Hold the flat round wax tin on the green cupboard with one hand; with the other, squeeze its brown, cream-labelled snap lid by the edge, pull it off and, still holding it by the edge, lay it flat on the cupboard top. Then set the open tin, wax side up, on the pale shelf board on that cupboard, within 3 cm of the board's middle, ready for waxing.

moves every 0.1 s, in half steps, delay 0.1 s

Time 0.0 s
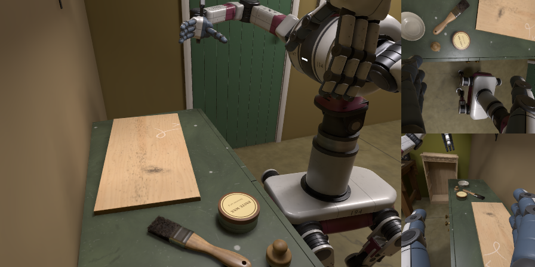C528 R501539501507516402402482490126t500425645i523574647m500574647r477574647e556527611 L545528361468593518479474594126t500576645i523426647m500426647r477426647e620528336

hold
Ri500503499r500503499
Ri500511495r500511495
Ri500517491r500517491
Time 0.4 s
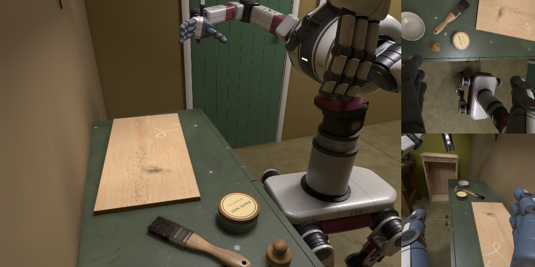C528 R501539501507516402402482490126t500425645i523575646m500574647r477575646e556527611 L545528361468593518479474594126t500576645i523426647m500426647r477426647e620528336

Ri500521487r500521487
Ri500517489r500517489
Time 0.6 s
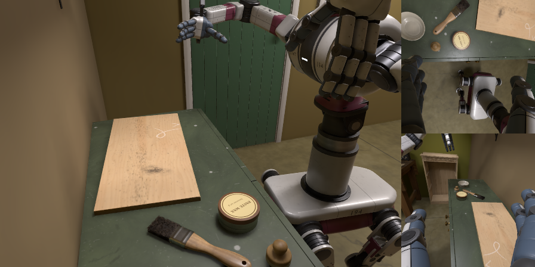C528 R501539501507516402402482490126t500425645i523586641m500574647r477586641e556527611 L545528361468593518479474594126t500576645i523426647m500426647r477426647e620528336

Ri500511492r500511492
Ri500507494r500508494
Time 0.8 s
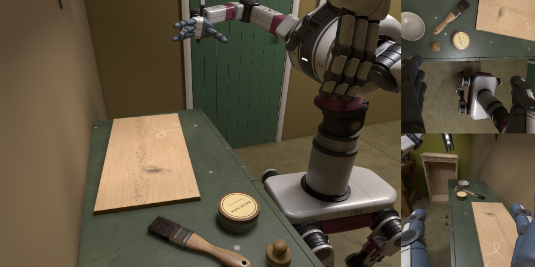C528 R501539501507516402402482490126t500424645i523597634m500574647r477597634e556527611 L545528361468593518479474594126t500576645i523426647m500426647r477426647e620528336

Ri500504496
hold
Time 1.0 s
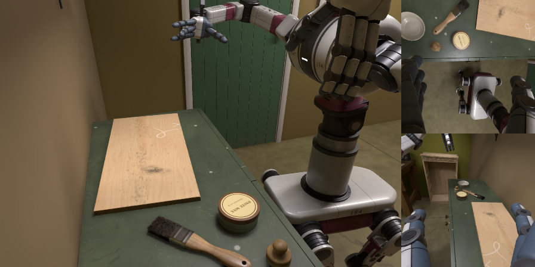C528 R501539501507516402402482490126t500424645i523600631m500574647r477601630e556527611 L545528361468593518479474594126t500576645i523426647m500426647r477426647e620528336

L500500500i500498499r500498499
Li500490495r500490495
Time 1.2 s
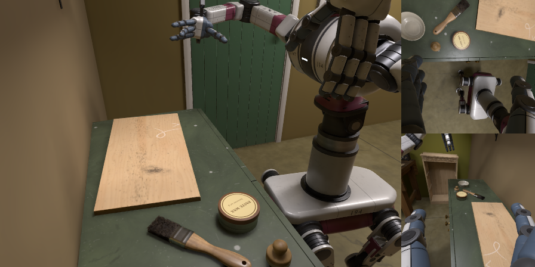C528 R501539501507516402402482490126t500424645i523602629m500574647r477603629e556527611 L545528361468593518479474594126t500576645i523426647m500426647r477426647e620528336

Li500486493r500486493
Li500480489r500480489
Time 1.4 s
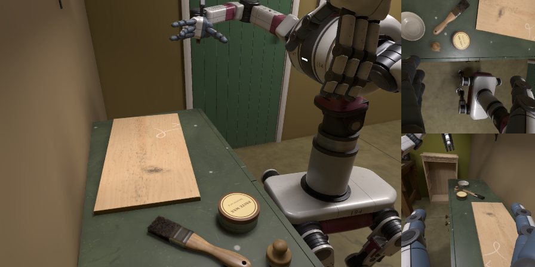C528 R501539501507516402402482490126t500424645i523602629m500574647r477603629e556527611 L545528361468593518479474594126t500576645i523421644m500426647r477421644e620528336

Li500485491r500485491
Li500487491r500487491
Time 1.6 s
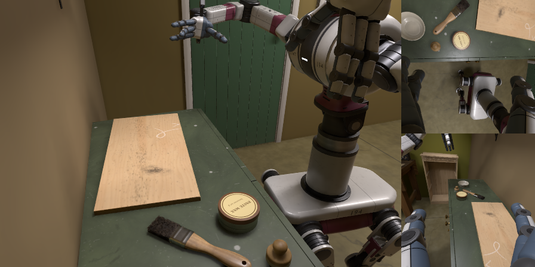C528 R501539501507516402402482490126t500424645i523602629m500574647r477603629e556527611 L545528361468593518479474594126t500576645i523409638m500426647r477409638e620528336

Li500491493r500491493
hold
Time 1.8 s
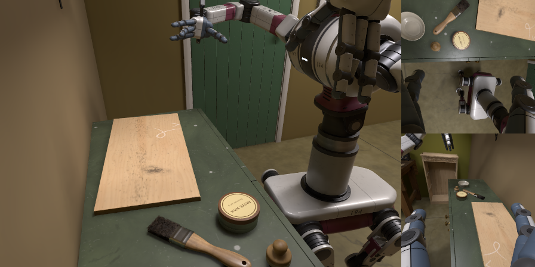C528 R501539501507516402402482490126t500424645i523602629m500574647r477603629e556527611 L545528361468593518479474594126t500576645i523402633m500426647r477402633e620528336

Rt500501500m500499500 Lt500499500i500497497m500501500r500497497
R502502492t500509500m500491500 L498504499t500491500m500509500
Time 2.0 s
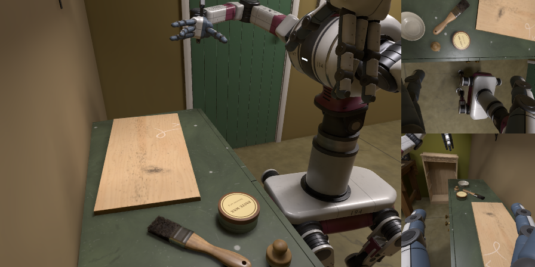C528 R501539501507516402402482490126t500425645i523602629m500574647r477603629e556527611 L545528361468593518479474594126t500576645i523398630m500426647r477398630e620528336

R503508480t500506502m500493503r500499501 L498508501499502502500t500488500m500512500
R506516462502500499500t500516504i500498502m500475505r500497503 L493516502497502503500t500489500m500511500
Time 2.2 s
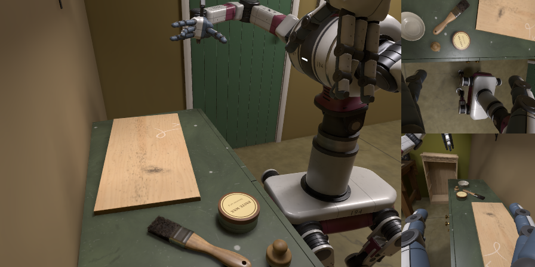C528 R501539499507516402402482490122t500429646i523602629m500568647r477603629e556527610 L544529361468593518479474594122t500571646i523400631m500432647r477400631e620528336

R508522446504502499500t500502499i500501500m500498499r500499500 L491522504497502505500t500497501i500498498m500506502r500498498
R509528428506502500500m500503497r500500499 L488530505494504507500t500486502i500500499m500524502r500500499
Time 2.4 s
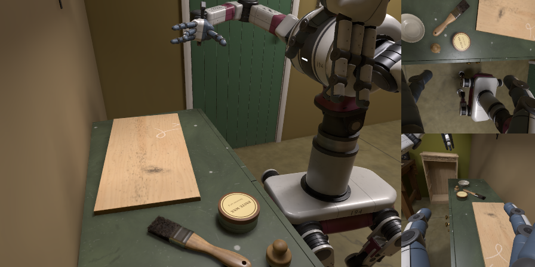C528 R502541495507517402402483490106t500435648i523602629m500558651r477602630e554526609 L543531362467593517480475595108t500564645i523401632m500438647r477401632e620529336

R513534412506502500500t500497497m500508496 L486536507494506509500t500500499i500497497m500501499r500497497
R513540404507502498500t500502500i500499501m500495500r500501499 L484544506494506509500t500500499i500496496r500496496
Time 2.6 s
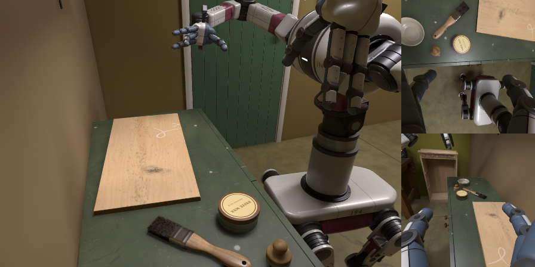C528 R503545486507519402402484490111t500434646i523603628m500563648r477601630e550524606 L542534362465592516483477596094t500560647i523402634m500449649r477402634e621530335

R514542400505504497500t500518503i500496503m500471502r500499501 L481552507493506511500t500498499i500495496m500500499r500495496
R516542401504504499500t500501499i500499500m500501499r500500501 L479556507492506512500t500501499i500495495m500494499r500495495
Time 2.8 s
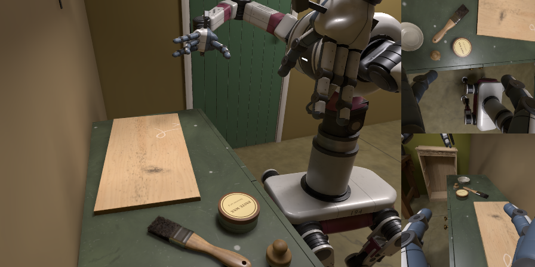C528 R504549476506522403402485490108t500435646i523603629m500560648r477602629e544522600 L540539363462591514486479597101t500562646i523402633m500443647r477402633e623533335

R516544401506502500500m500509498r500501500 L479560509491508512500i500497497r500497497
R514546400507502498500t500492498 L479564509491508512500i500496496m500494499r500496496
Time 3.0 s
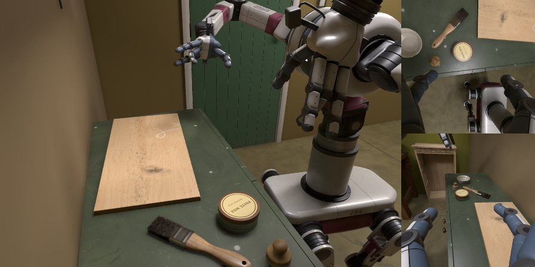C528 R506554465505523403401485491094t500441647i523600631m500552649r477602629e537522593 L538546364458590512489482598099t500560646i523400632m500444647r477400632e624536334

R514546400507504498500 L481564507492506512500i500498498r500498498
R514548402507504498500i500500501 L481564507493506511500
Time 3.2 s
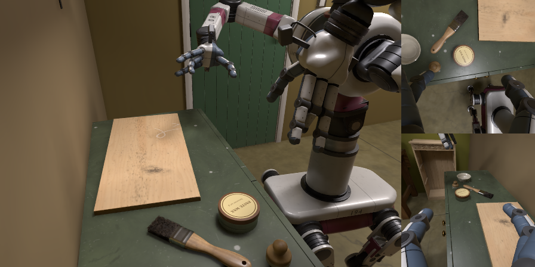C528 R508560451505527404401487492111t500435645i523602629m500563647r477603629e527523581 L535554365454588510493485599104t500562645i523401633m500440647r477401633e627541334

R514548402506504500500 L481564507493506511500
R514550402506504500500i500500501 L481564507493506511500i500498498r500498498
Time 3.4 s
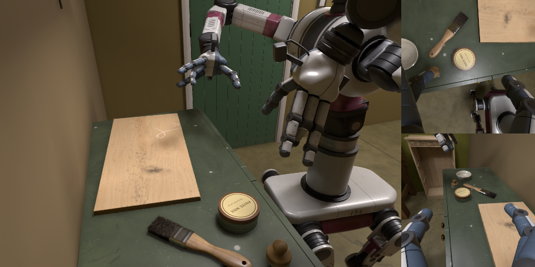C528 R509564444504529404401487492111t500435645i523603629m500563647r477603629e525524576 L533560366452587509495487599104t500562645i523402633m500440646r477402633e628542334

R513552404505502497500 L483564508493506511500i500495496r500495496
R513552404505502497500 L484564506493506511500
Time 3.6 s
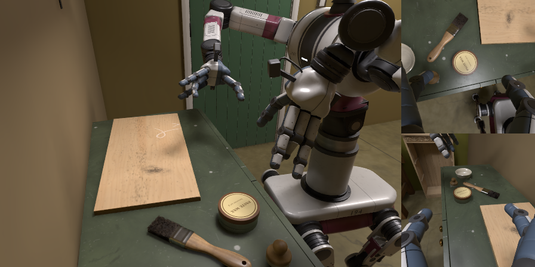C528 R511570433504531405401488492111t500434645i523602630m500563647r477603629e520527566 L531567366448585508498490599104t500562645i523403634m500440646r477403634e630544334

R513554404506504500500i500501499 L484564506494506509500
R513556404506504500500 L486562507494506509500
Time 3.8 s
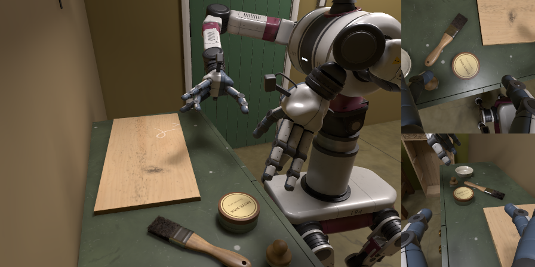C528 R512575423503533406401489493112t500434645i523601631m500563647r477603629e516530556 L529574367446584506501493600105t500562645i523400631m500440646r477400631e631546334

R513556406506504500500 L486560507494504509500i500498498r500498498
R513556406506504500500i500502498 L488552507494504507500
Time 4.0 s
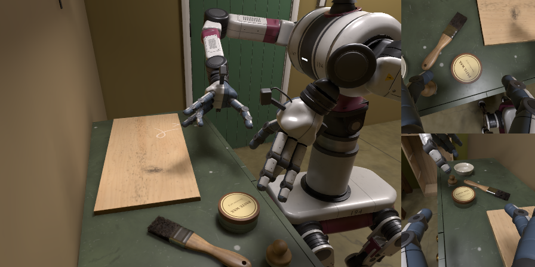C528 R514582412503535406401490493112t500434645i523601631m500563647r477603629e514534545 L528580368443582506503495600105t500562645i523399630m500440646r477399630e632548335

R513556406506504500500 L491546504496504507500
R512558408505502497500 L493538502497504505500i500497498r500497498
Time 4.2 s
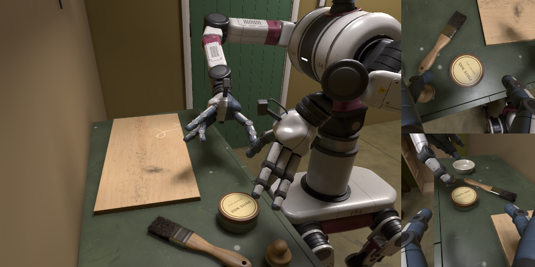C528 R515588402502537407401490494112t500434645i523601631m500563647r477603629e513537533 L526586368441581505504498600105t500562645i523399631m500440646r477399631e633549335

R511558412504504499500 L493530502497502505500
R509552422504504499500 L493522502i500498498r500498498
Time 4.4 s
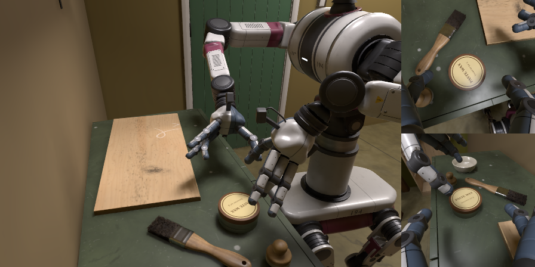C528 R517594392502539408401492494112t500434645i523601631m500563647r477603629e514541523 L525590368440580504506499600105t500562645i523399630m500440646r477399630e633549335

R508542434504502499500 L496516501499502502500
R505530450504502499500 L498508501
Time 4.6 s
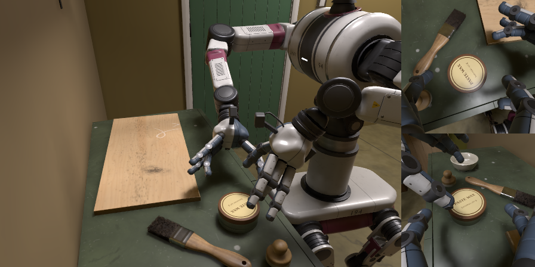C528 R518599384501541409400492495112t500434645i523601631m500563647r477603629e517545513 L525592369439579504506500600105t500562645i523397629m500440646r477397629e633549335

R505522466
R503512482
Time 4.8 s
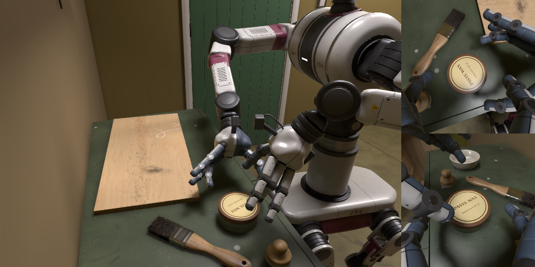C528 R519603379501542409400493495112t500434645i523601631m500563647r477603629e520547504 L524592369439579504507500600105t500562645i523397629m500440646r477397629e633549335

hold
hold
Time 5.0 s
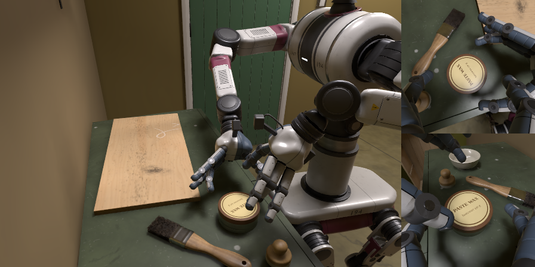C528 R519604378501542409400492496112t500434645i523601631m500563647r477603629e520547504 L524593369439579504507500600105t500562645i523397629m500440646r477397629e633549335

hold
R498500499
Re499506502
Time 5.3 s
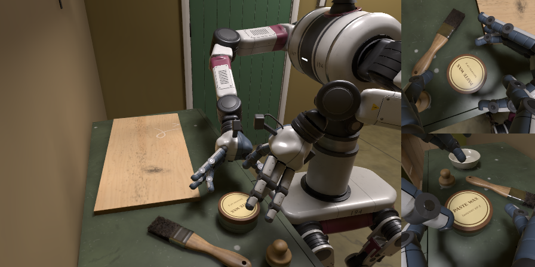C528 R519603378501542409400492496112t500434645i523601631m500563647r477603629e520547504 L524592369439579504507500600105t500562645i523397629m500440646r477397629e633549335

hold
Re498514506
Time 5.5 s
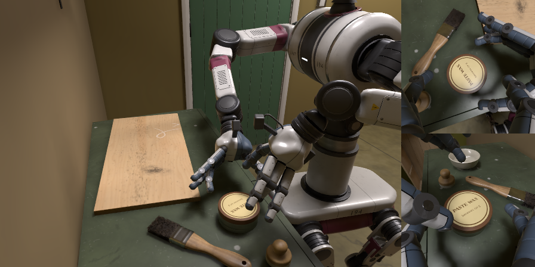C528 R518603378501542409400492496112t500434645i523601631m500563647r477603629e520548504 L524592369439579504507500600105t500562645i523397629m500440646r477397629e633549335

hold
Re498520508 L500502500
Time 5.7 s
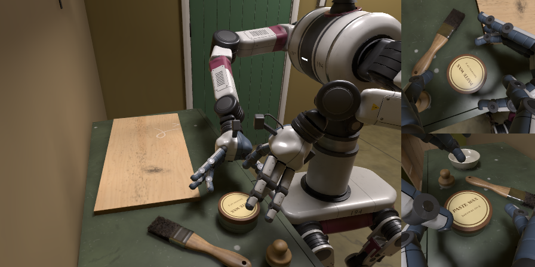C528 R518604378501542409400493496112t500434645i523601631m500563647r477603629e520549504 L524592369439579504507500600105t500562645i523397629m500440646r477397629e633549335

R500500500e497528512
Re497534512 L500500500
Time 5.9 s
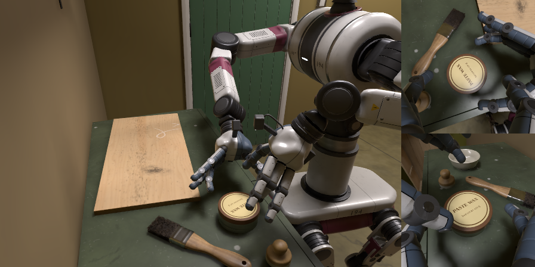C528 R518603378501542409400492496112t500434645i523601631m500563647r477603629e520551505 L525593369439579504507500600105t500562645i523397629m500440646r477397629e633549335

Re499540512
Re502554515
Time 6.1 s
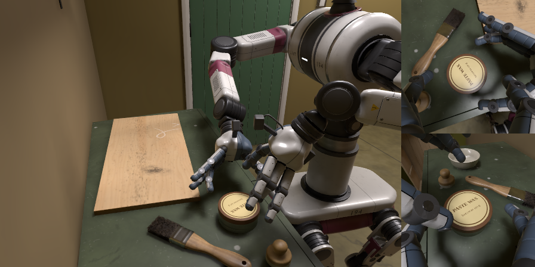C528 R518604378500542409400492496112t500434645i523601631m500563647r477603629e519554506 L524593369439579504507500600105t500562645i523397629m500440646r477397629e633549335

Re506572516
R500500500e513582514
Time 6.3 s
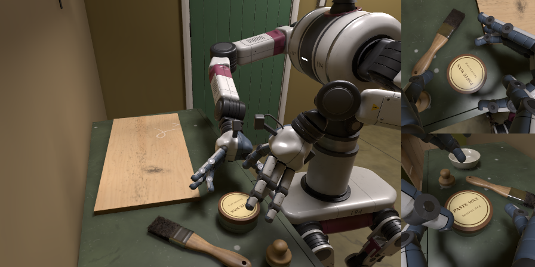C528 R518603378501542409400492496112t500434645i523601631m500563647r477603629e520560508 L525593369439579504507500600105t500562645i523397629m500440646r477397629e633549335

R499506496e515566504
R497516489e515534492
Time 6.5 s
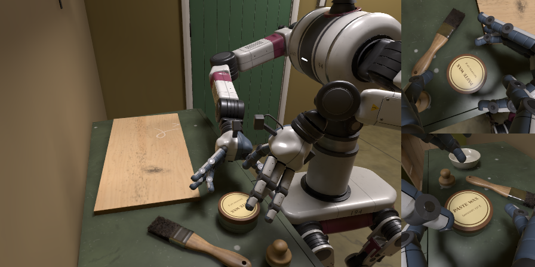C528 R519604378501542409400493496112t500434645i523601631m500563647r477603629e521568509 L524593369439579504507500600105t500562645i523397629m500440646r477397629e633550335

R497528481
R499540475499502502500
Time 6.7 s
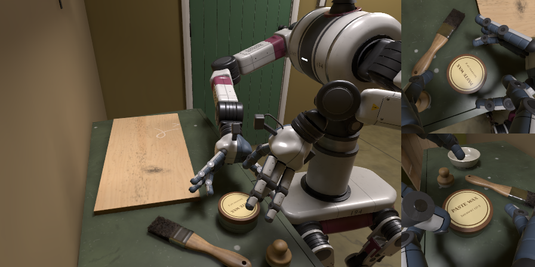C528 R518606376501542409400492496112t500434645i523601631m500563647r477603629e522572509 L525592369439579504507500600105t500562645i523397629m500440646r477397629e633550335

R500540477
R501530482
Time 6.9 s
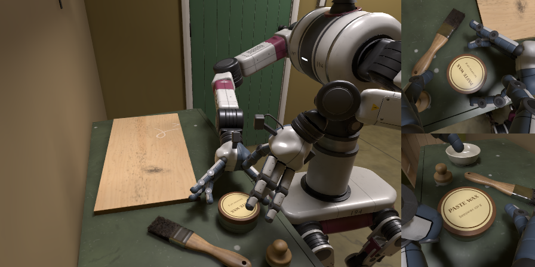C528 R518611373500542409400492496112t500434645i523601631m500563647r477603629e525574504 L524593369439579504507500600105t500562645i523397629m500440646r477397629e633549335

R499524487
R499518489
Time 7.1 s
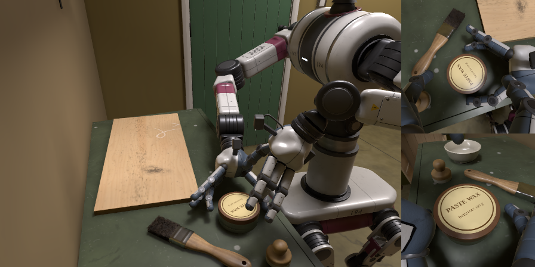C528 R518613372500542409400492496112t500434645i523601631m500563647r477603629e526575503 L524593369439579504507500600105t500562645i523397629m500440646r477397629e633549335

R500512494
hold
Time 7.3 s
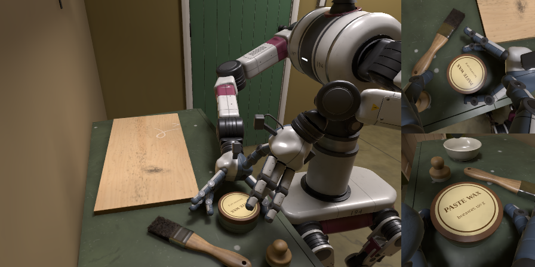C528 R518615371500542409400492497112t500434645i523601631m500563647r477603629e527575501 L525593369439579504507500600105t500562645i523397629m500440646r477397629e633549335

hold
Rt500502500i500502498m500498500 L498510499
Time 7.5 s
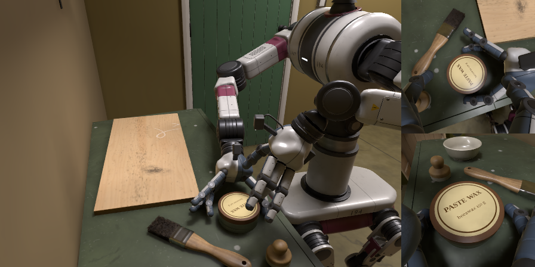C528 R518615371499542409400491497112t500434645i523601631m500563647r477603629e527575501 L525593369439579504507500600105t500562645i523397629m500440646r477397629e633549335

Rt500510500m500490500 L494522500
Rt500512500m500488500 L490536499
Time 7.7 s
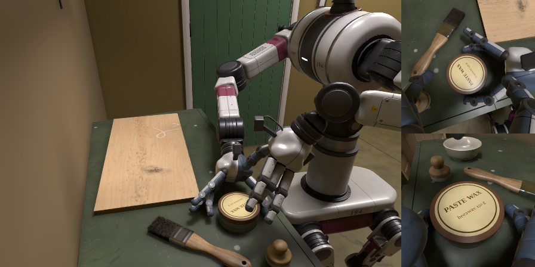C528 R518615371499542409400491497110t500435645i523601631m500562647r477603629e527575501 L524594369439579504507500600105t500562645i523397629m500440646r477397629e633549335

Rt500510500m500488500 L488548499
Rt500507500m500488500 L486552498498500501500
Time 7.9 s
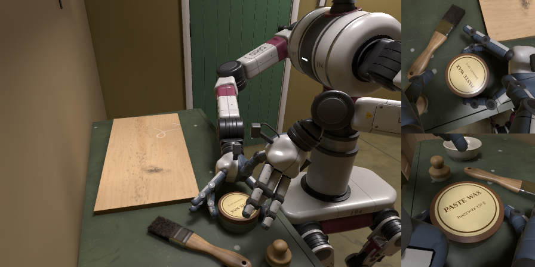C528 R518615371499542409400491497094t500443645i523600631m500554647r477603629e527575501 L523598369439579504507500600105t500562645i523397629m500440646r477397629e632549334

Rt500505500m500489500 L487550501
Rt500501500i500502498m500492500 L491538502
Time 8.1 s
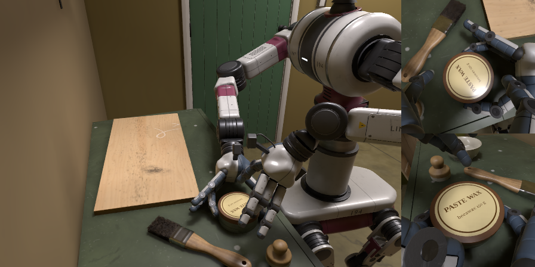C528 R518615371499542409400491497087t500445645i523600631m500550647r477603629e527575501 L521604369438579504507501600105t500562645i523397629m500440646r477397629e630548334

Rt500513501i500499500m500474497r500497502 L494526500
Rt500527499i500497503m500456490r500494505 L496520499
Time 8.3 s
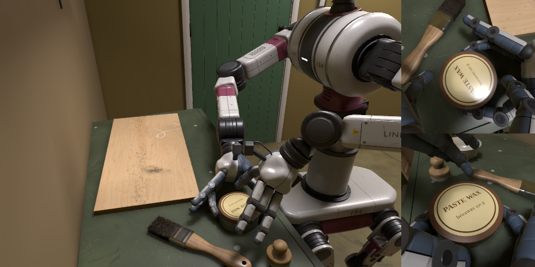C528 R518615371499542409400492497087t500444645i523600632m500548647r477603629e527575501 L520608369438579504507501600105t500562645i523397629m500440646r477397629e628548334

Rt500534498i500495504m500453487r500494505 L496516499
Rt500538496i500495504m500450484r500494505 L498510499
